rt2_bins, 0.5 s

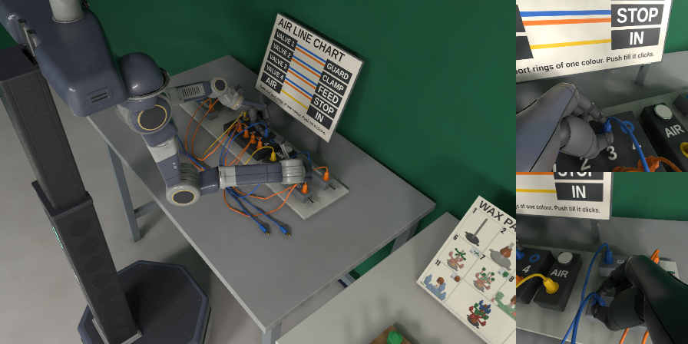R 522 -230 916, -2 61 -79, 99 -9 -10, 2, tips 14 35 124, 17 59 126, 7 45 63, -11 43 56, -22 42 51. L 596 -15 915, -1 -63 -78, -100 0 1, 2, tips 15 -35 124, 16 -60 126, 7 -45 63, -10 -43 56, -22 -42 50. Base. Camera -237 -1024 1980, 45 56 -70, 79 -61 1

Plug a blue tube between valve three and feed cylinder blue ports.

0 128 128 129 128 128 128 207 126 96 137 123 161 138 128 126 136 128 125 136 128 126 134 128 128 129 128 128 128 209 127 148 131 125 107 131 128 129 136 128 130 136 129 130 135 128 128 128
